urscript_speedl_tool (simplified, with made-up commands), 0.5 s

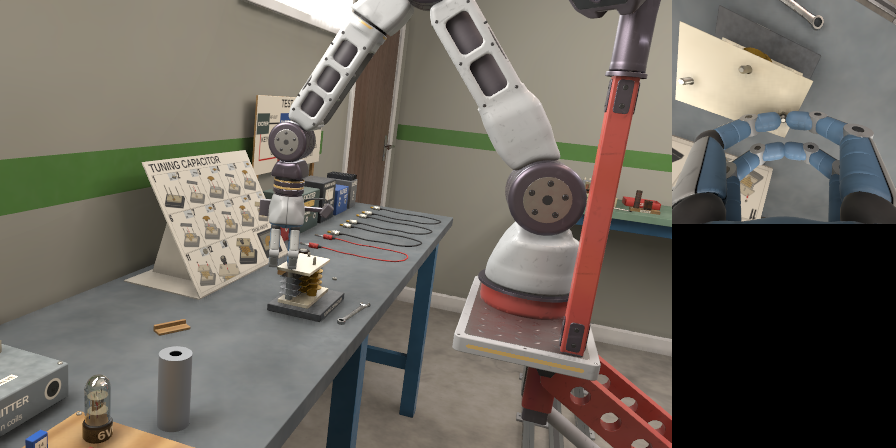R -75 350 1109, -1 100 0, 9 0 -100, 4, tips 18 -10 130, 18 10 131, -18 6 130, -18 -6 130. Base. Camera 442, 2 22 97, 100 -9 0

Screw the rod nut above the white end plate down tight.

speedl(in_tool([0.014, -0.029, 0.001, -0.01, 0.01, 1.90]), a=5)
rq_move(255)
set_thumb([0.000, 0.005, -0.004])
set_index([0.000, -0.009, -0.006])
set_middle([0.000, -0.010, -0.006])
set_ring([0.000, 0.009, -0.005])
set_base([0.000, 0.000, 0.000])
